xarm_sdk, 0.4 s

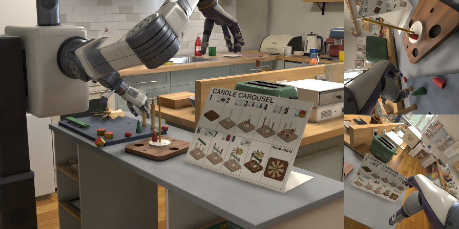R 410 -395 435, 0 0 -100, 100 0 0, 96, tips 15 -12 123, 21 106 124, 4 106 125, -13 107 122, -28 104 102. L 525 198 106, 49 33 -81, -49 87 6, 24, tips 15 -19 124, 15 -74 126, 6 -43 74, -10 -40 66, -21 -39 60. Base. Camera -543 -1424 563, 59 78 -23, 80 -60 0
right.set_servo_cartesian([409.5, -395.4, 435.4, -180.0, -0.1, 90.0])
right.set_gripper_position(850)
right.move_thumb(14.9, -12.0, 123.1)
right.move_index(21.1, 105.6, 124.2)
right.move_middle(3.9, 106.3, 125.3)
right.move_ring(-12.5, 106.7, 121.6)
right.move_little(-28.1, 104.3, 102.2)
left.set_servo_cartesian([524.6, 198.3, 106.3, 175.9, 36.1, -153.3])
left.set_gripper_position(217)
left.move_thumb(14.6, -19.3, 124.2)
left.move_index(15.1, -74.2, 125.6)
left.move_middle(6.4, -43.4, 74.1)
left.move_ring(-9.9, -40.1, 66.1)
left.move_little(-21.3, -39.1, 59.5)
base.move(0.0, 0.0, 0.0)

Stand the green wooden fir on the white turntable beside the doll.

right.set_servo_cartesian([409.3, -394.8, 435.7, -180.0, 0.0, 90.0])
left.set_servo_cartesian([515.4, 232.0, 73.3, 180.2, 46.3, -159.6])
left.set_gripper_position(218)
left.move_thumb(14.8, -19.1, 124.2)
left.move_index(15.1, -74.2, 125.5)
left.move_middle(6.3, -43.5, 74.8)
left.move_ring(-10.0, -39.9, 66.6)
left.move_little(-20.6, -39.1, 59.4)
base.move(0.0, 0.1, 0.0)
